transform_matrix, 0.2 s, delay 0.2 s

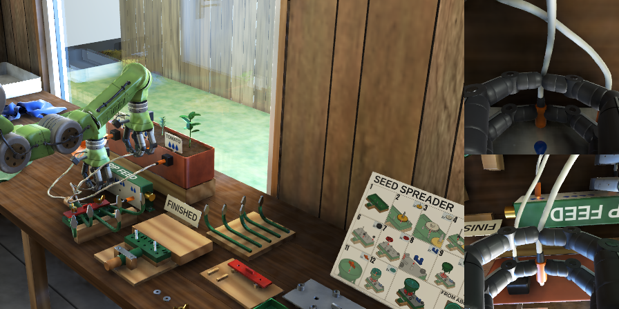R 605 -126 992, 0 0 -100, 3 100 0, 0, tips 20 -8 132, 18 5 129, -18 9 129, -18 -12 130. L 533 19 843, -1 0 -100, 1 100 0, 0, tips 17 7 132, 18 -7 133, -18 -11 130, -18 10 130. Base. Camera -473 -1661 1798, 64 66 -40, 73 -69 2
right matrix: -0.999 0.033 0.000 0.605 0.033 0.999 0.000 -0.126 0.000 0.000 -1.000 0.992; gripper: 0.000; thumb: 0.020 -0.008 0.132; index: 0.018 0.005 0.129; middle: -0.018 0.009 0.129; ring: -0.018 -0.012 0.130
left matrix: -1.000 0.009 -0.011 0.533 0.009 1.000 -0.001 0.019 0.011 -0.001 -1.000 0.843; gripper: 0.000; thumb: 0.017 0.007 0.132; index: 0.018 -0.007 0.133; middle: -0.018 -0.011 0.130; ring: -0.018 0.010 0.130
base: 0.000 0.000 0.000

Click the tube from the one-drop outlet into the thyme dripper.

right matrix: -0.999 0.032 0.001 0.604 0.032 0.999 0.000 -0.126 -0.001 0.000 -1.000 0.992; thumb: 0.019 0.015 0.111; index: 0.018 -0.027 0.101; middle: -0.018 -0.021 0.102; ring: -0.018 0.021 0.102
left matrix: -1.000 0.009 -0.011 0.532 0.009 1.000 0.000 0.019 0.011 0.000 -1.000 0.844; thumb: 0.018 -0.017 0.110; index: 0.018 0.028 0.097; middle: -0.018 0.023 0.100; ring: -0.018 -0.023 0.101
